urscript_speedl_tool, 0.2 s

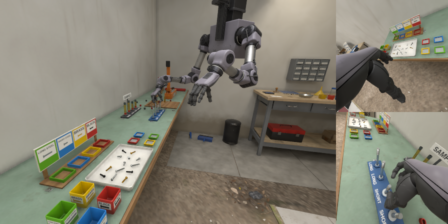R -83 372 1400, 25 95 -20, -79 9 -60, 24, tips 15 19 109, 23 73 110, 5 43 73, -11 40 65, -27 38 59. L 161 181 739, 0 100 0, 88 0 47, 96, tips 15 12 123, 26 -105 124, 5 -106 125, -16 -106 122, -40 -102 103. Base. Camera 464, 1 31 95, 100 -2 0

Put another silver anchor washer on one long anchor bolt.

speedl(in_tool([-0.075, -0.146, -0.067, -0.29, -0.21, 0.75]), a=5) # right
rq_move(191) # right
set_thumb([0.000, 0.000, 0.000]) # right
set_index([0.000, 0.000, 0.000]) # right
set_middle([0.000, 0.000, 0.000]) # right
set_ring([0.001, 0.000, 0.006]) # right
set_little([0.001, 0.000, 0.006]) # right
speedl(in_tool([0.000, 0.000, 0.000, 0.00, 0.00, 0.00]), a=5) # left
rq_move(0) # left
set_thumb([0.000, 0.000, 0.000]) # left
set_index([0.000, 0.000, 0.000]) # left
set_middle([0.000, 0.000, 0.000]) # left
set_ring([0.000, 0.000, 0.000]) # left
set_little([0.000, 0.000, 0.000]) # left
set_base([0.000, 0.000, 0.00])
